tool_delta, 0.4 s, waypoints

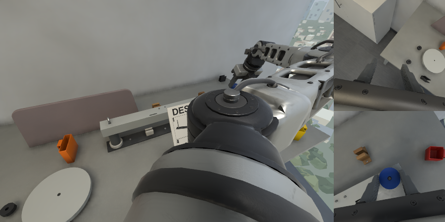R 349 339 650, -7 91 42, 99 0 15, 46. L -462 183 -168, -43 82 38, 66 0 75, 55. Base. Head -68 38. Camera 1250, 0 62 79, 100 0 0

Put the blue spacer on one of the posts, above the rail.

R498500505500500500494 L500500500 B500500500 E501500
